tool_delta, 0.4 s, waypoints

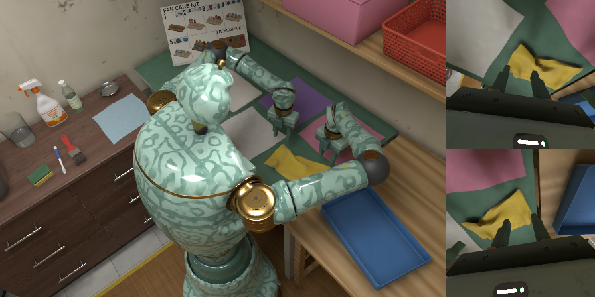R 225 1125 786, -12 99 -10, 61 -1 -79, 43. L 72 1127 909, -7 99 -14, 87 -1 -49, 44. Base. Camera 1237, -11 79 61, 99 14 0

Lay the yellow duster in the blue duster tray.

R507499511506501539500 L507499511494500460497 B500500500
